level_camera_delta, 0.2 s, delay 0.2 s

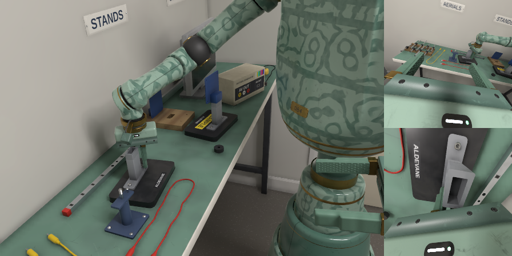R -183 532 797, 0 100 0, -99 0 -16, 10. L 167 311 375, -94 12 32, 32 2 95, 110. Base. Camera 567, -3 47 88, 100 7 0

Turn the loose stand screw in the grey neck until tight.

R502499499500602500490 L500500500 B500500500
